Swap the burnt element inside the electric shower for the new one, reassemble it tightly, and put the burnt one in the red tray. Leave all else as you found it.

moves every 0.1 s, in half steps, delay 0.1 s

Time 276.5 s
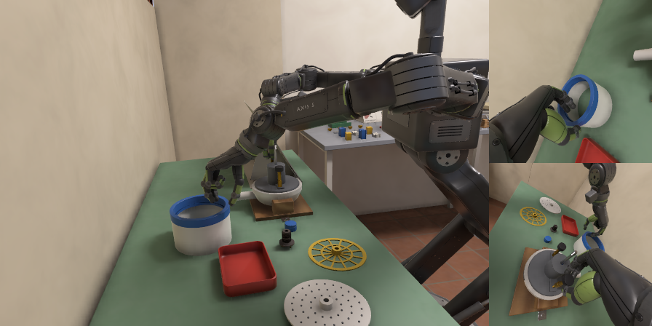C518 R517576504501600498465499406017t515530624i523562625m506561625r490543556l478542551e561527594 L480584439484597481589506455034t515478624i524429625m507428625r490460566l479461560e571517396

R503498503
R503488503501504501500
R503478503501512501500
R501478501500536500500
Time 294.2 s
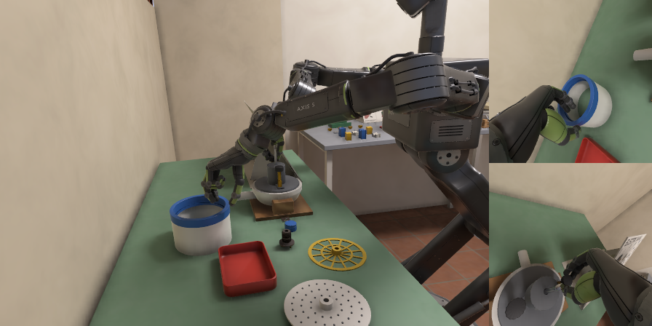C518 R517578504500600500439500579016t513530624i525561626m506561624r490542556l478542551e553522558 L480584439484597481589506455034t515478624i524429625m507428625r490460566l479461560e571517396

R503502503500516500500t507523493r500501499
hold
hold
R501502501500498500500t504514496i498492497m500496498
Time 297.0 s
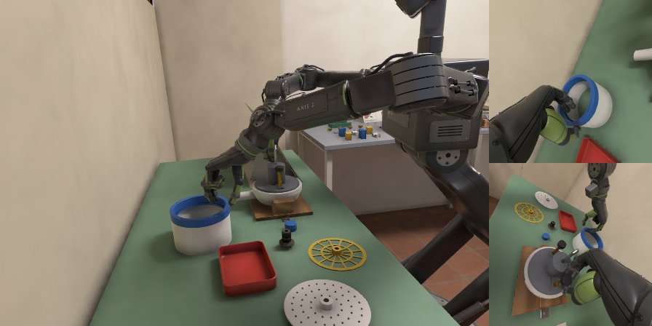C518 R517578504500600500462500407018t515530624i524563626m506562625r490540564l479539558e561527594 L480584439484597481589506455034t515478624i524429625m507428625r490460566l479461560e571517396

R504502502500522500500i498488496m500490496r500500497l501500497e503482503
R503500503500546500500t502521493r500500497
R503500503501564499500l500500498e499480493
R503500503501574499500m499490496r500500497l500500498e493496484
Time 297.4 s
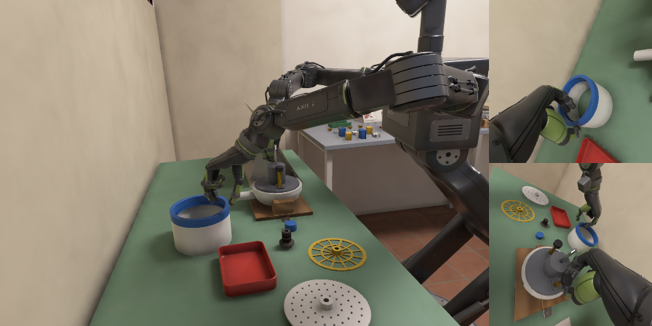C518 R517578504500600500436500423017t514530624i524563625m507561625r490540561l479539555e561523594 L480584439484597481589506455034t515478624i524429625m507428625r490460566l479461560e571517396

R503500503500582500500
R503500503501590501500r500501497l500501498
R503502500501596501500
R503502503500602500500
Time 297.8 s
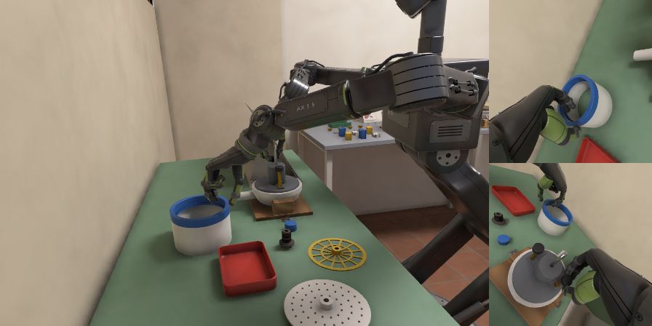C518 R517578504500600500402500478017t514530624i524562625m506561625r490541558l479540553e558521585 L480584439484597481589506455034t515478624i524429625m507428625r490460566l479461560e571517396

R503502503500606500500t504521493r500501498l500501499e476490410
R501502501503610500500
R501502501503610500500
R503502503500608500500m500491496r499502499l500501499e492498401
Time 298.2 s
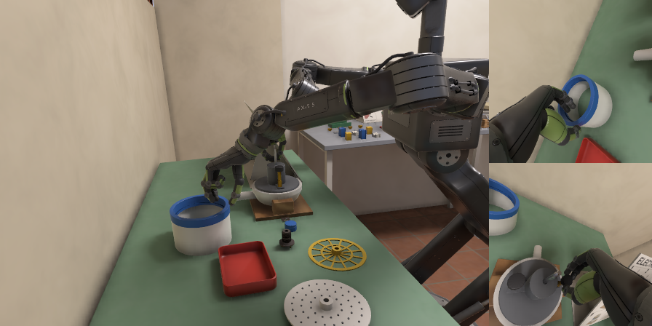C518 R517578504500600500416500555017t514530624i524562625m506561625r490542556l478541552e554521566 L480584439484597481589506455034t515478624i524429625m507428625r490460566l479461560e571517396

R503502503500588500500
R503502503501546501500
hold
hold
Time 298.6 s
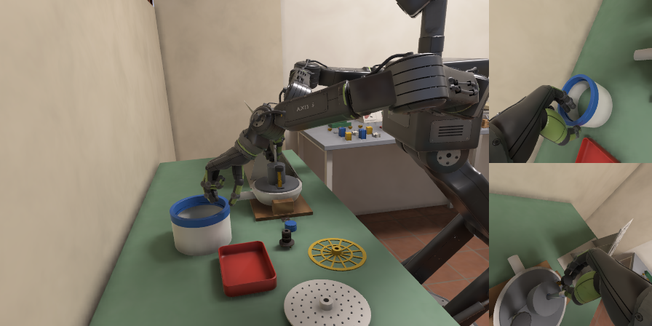C518 R517578504500600500445500583017t514530624i524562625m506561625r490543556l478542551e554520556 L480584439484597481589506455034t515478624i524429625m507428625r490460566l479461560e571517396

hold
R501502501501498499500t502512497i499494498m500495498
R500500503501492499500t500501500i500499500m500499500e501492499
R501498501500476500500t500498500i500502500m500502500e505470512
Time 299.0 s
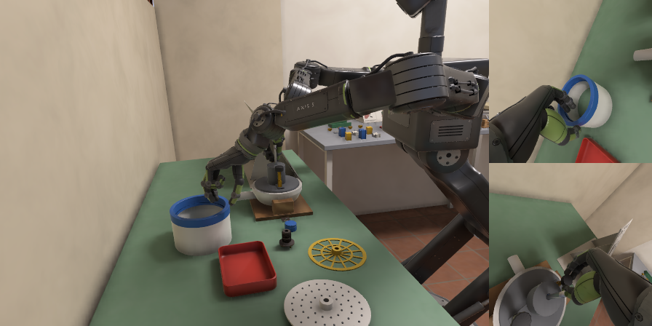C518 R517578504500600501443500582018t514529624i524563625m506561625r490543556l478542551e554520556 L480584439484597481589506455034t515478624i524429625m507428625r490460566l479461560e571517396

R501496501499456501500t500496500i500504500m500504500e506464527
R500494503499430501500t500494500i500507500m500508500r500499502l500499501
R501492504500408500500t500494500m500509500r500498504l500498504
R503494503500400500500t501497500m500505500r501497505l501497504
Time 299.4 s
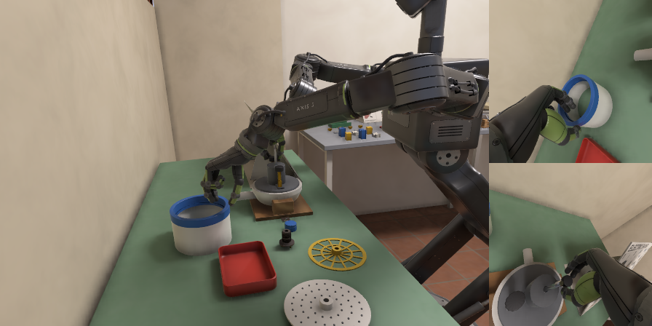C518 R517578504501600500410500545031t514523624i524569625m506569625r490542558l478541552e555514568 L480584439484597481589506455034t515478624i524429625m507428625r490460566l479461560e571517396

R503494503499398501500t501500500r500499506l501499505
R501496501499398501500
R500496500499406501500r500500504l500500503
R500496500499442501500e513508540
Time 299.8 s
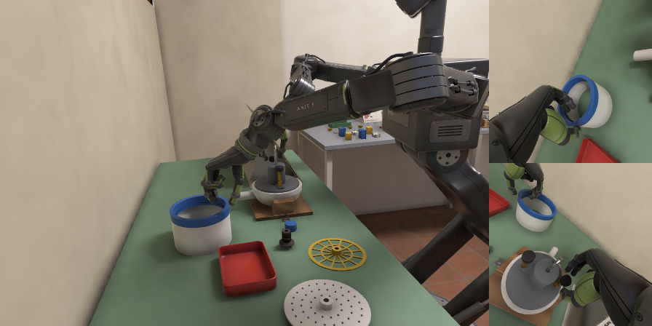C518 R517578504500600501404501472032t515523624i524570625m506571625r490541564l478540557e559517586 L480584439484597481589506455034t515478624i524429625m507428625r490460566l479461560e571517396

R501496501r500500502l500500502
hold
R501498501500500500500r500500501l501500501
hold
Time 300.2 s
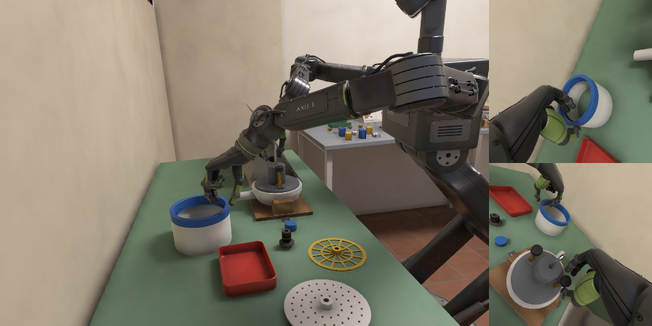C518 R517577504500600500407500463032t515523624i524570625m506571625r490541566l478540559e559516588 L480584439484597481589506455034t515478624i524429625m507428625r490460566l479461560e571517396

R503498503
R503498503500496500500t500505500i500495500m500496500
R503500503500466500500e507502516
R503500500500434500500t500505500i500495500m500496500
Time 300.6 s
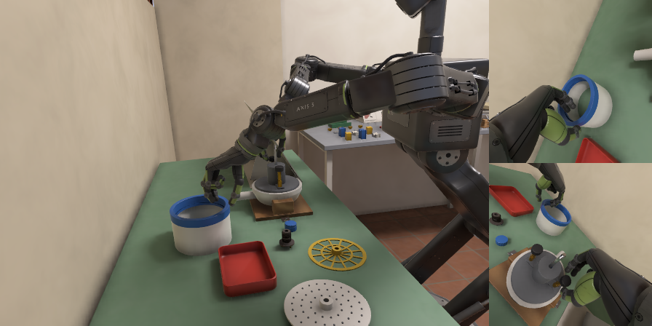C518 R517578504500600501412501453026t515527624i524567626m506568625r490540566l479539559e560516589 L480584439484597481589506455034t515478624i524429625m507428625r490460566l479461560e571517396

R501500501499424501500t500504500i500494500m500496500e510514529
R501502504499432501500t500504500i500495500m500496500
R501500504499442501500t500499500i500494500m500496500
R501502501500452500500i500499499m500496500
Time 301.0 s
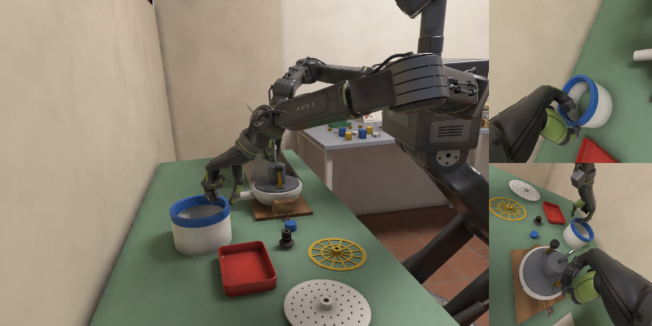C518 R517578504500600500446500416020t516529625i524564626m506564625r490540566l479539559e561521594 L480584439484597481589506455034t515478624i524429625m507428625r490460566l479461560e571517396

R504502502500464500500t500505499i499496499m500499500
R506502503500476500500t501515497i499493498m500497499r500500498l500500499
R504502504500494500500t502522493i498489497m500495497r500500497l500500497
R503502503500520500500t502523492i498487496m500492496
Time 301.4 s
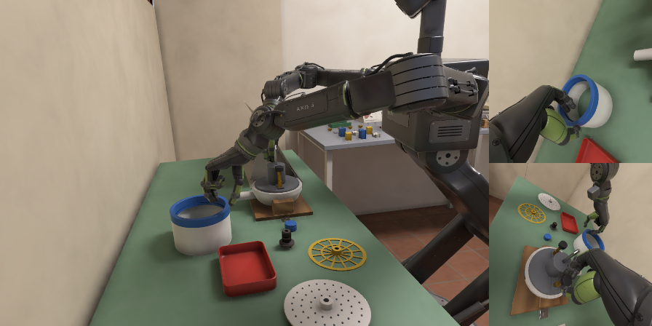C518 R517578504500600500462500408018t516530625i524563626m506562625r490540564l479539558e561524594 L480584439484597481589506455034t515478624i524429625m507428625r490460566l479461560e571517396

R503502503501544499500t502523492i498486496m500491496r500500497l501501497e503468497
R501502501501562499500r500500497l501501498e500470492
R501502501500570500500t503521493l501501498e493504487
R500502503500578500500t504522492i497489496m499490496r500500497l500500498e487518477
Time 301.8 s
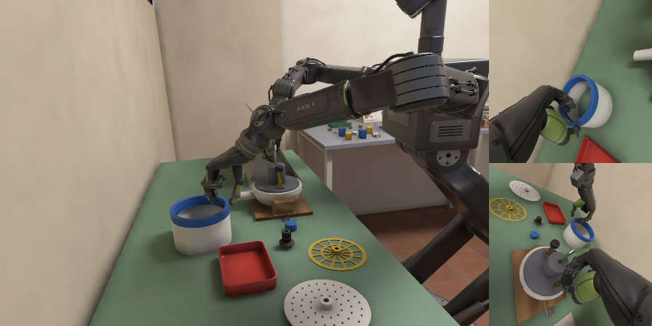C518 R517578504500600500428500431016t513531624i525561626m507563625r490540561l479540555e561521593 L480584439484597481589506455034t515478624i524429625m507428625r490460566l479461560e571517396

R500502503500588500500
R501502501501594501500t505522492r500501497l500500498
R503502503503602500500
R503502503501606499500e475492409
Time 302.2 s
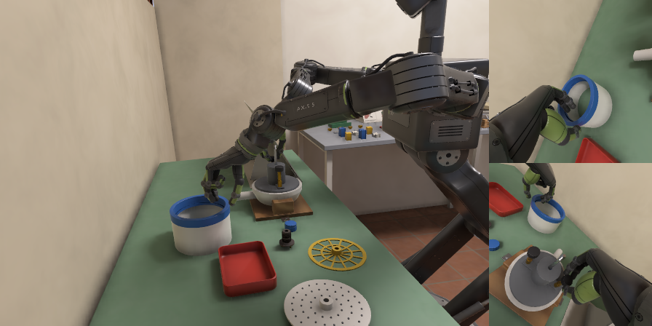C518 R517578504500600500400500494016t514531624i525562626m506562625r490541558l479540553e557520582 L480584439484597481589506455034t515478624i524429625m507428625r490460566l479461560e571517396

R501502504500608500500i497487496m500491497r499501498l500501499
R501502504501608501500
R503502503501608499500e489506401
R503502503501594499500
